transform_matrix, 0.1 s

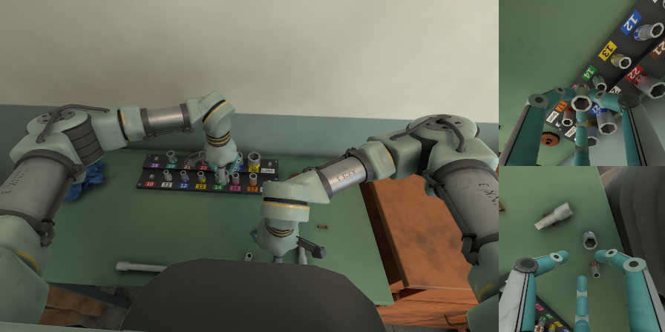R 300 -43 79, 0 0 -100, -55 84 0, 46, tips 0 -31 146, 27 15 146, -27 16 146. L 519 110 88, 0 0 -100, 38 92 0, 23, tips 0 19 145, 17 -10 145, -17 -10 145. Base. Camera 104 5 645, 63 4 -77, 6 -100 0
right matrix: -0.836 -0.549 0.002 0.300 -0.549 0.836 -0.003 -0.043 0.000 -0.004 -1.000 0.079; gripper: 0.046; thumb: 0.000 -0.031 0.146; index: 0.027 0.015 0.146; middle: -0.027 0.016 0.146
left matrix: -0.923 0.384 0.000 0.519 0.384 0.923 0.000 0.110 0.000 0.000 -1.000 0.088; gripper: 0.023; thumb: 0.000 0.019 0.145; index: 0.017 -0.010 0.145; middle: -0.017 -0.010 0.145
base: 0.000 0.000 0.000

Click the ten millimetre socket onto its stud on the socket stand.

right matrix: -0.835 -0.550 0.003 0.292 -0.550 0.835 0.003 0.012 -0.004 0.000 -1.000 0.071; index: 0.028 0.016 0.147; middle: -0.027 0.016 0.147
left matrix: -0.926 0.378 0.008 0.560 0.378 0.926 0.000 0.173 -0.007 0.003 -1.000 0.090; gripper: 0.008; thumb: 0.000 -0.009 0.127; index: -0.019 0.011 0.115; middle: 0.017 0.011 0.116
